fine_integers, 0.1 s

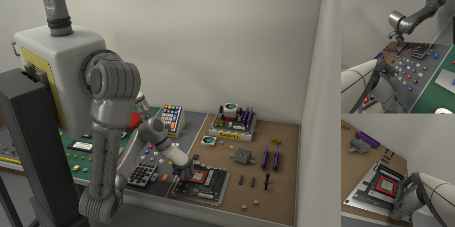R 307 -195 37, 1 -2 -100, 25 -97 2, 2, tips 17 37 122, 22 62 125, 7 48 68, -11 47 60. L 379 194 132, 0 -1 -100, -14 99 -1, 104, tips 9 10 133, 25 -112 135, 7 -113 135, -11 -113 131. Base. Camera -306 -903 880, 54 67 -51, 75 -66 -7
30709,-19469,3684,30976,3931,130,200,1744,3703,12225,2186,6219,12493,729,4827,6780,-1068,4698,6009,37920,19375,13235,-2198,31317,-83,10370,877,991,13309,2490,-11246,13485,651,-11256,13531,-1134,-11322,13129,0,0,0

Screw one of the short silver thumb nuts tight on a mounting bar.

30811,-19645,3633,29594,9991,186,251,1756,3659,12189,2237,6202,12378,729,4805,6804,-1066,4633,6020,37832,19292,13280,-2198,31313,-76,10370,877,990,13309,2490,-11247,13484,652,-11254,13532,-1134,-11322,13129,14,7,0
